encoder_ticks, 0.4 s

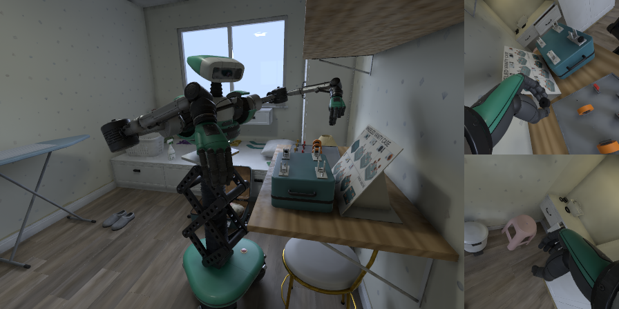R joints 134 98 -107 115 -114 87 -131, 425 -490 1115, 1 1 -100, 82 -57 0, 42, tips 15 18 125, 21 75 125, 4 76 125, -12 76 122, -28 78 109. L joints 120 68 -107 69 132 -87 -70, 506 400 1114, 0 -1 -100, -30 96 -1, 18, tips 15 -28 124, 24 -61 125, 7 -60 125, -10 -42 56, -22 -42 51. Torso joints 284. Base. Camera 747 -896 1336, -55 78 -30, 82 57 -4
3568,3166,830,3359,749,3040,556,42,15,18,125,21,75,125,4,76,125,-12,76,122,-28,78,109,3408,2816,834,2829,3553,1058,1247,18,15,-28,124,24,-61,125,7,-60,125,-10,-42,56,-22,-42,51,284,0,0,2048

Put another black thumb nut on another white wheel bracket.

3567,3164,829,3358,749,3039,556,42,15,19,124,21,75,125,4,76,125,-12,76,122,-28,78,109,3407,2815,834,2828,3553,1058,1246,3,16,-38,122,23,-56,124,6,-57,123,-11,-42,57,-21,-41,52,284,9,-2,2037
